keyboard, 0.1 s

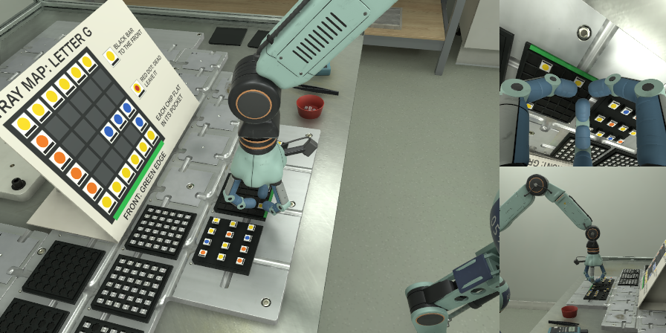R -9 587 497, -1 100 1, -26 1 -97, 16, tips 0 -16 133, 14 8 133, -14 8 133. Base. Camera 606, -3 70 71, 100 5 0

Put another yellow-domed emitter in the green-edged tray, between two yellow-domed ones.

> a4 r1 s12
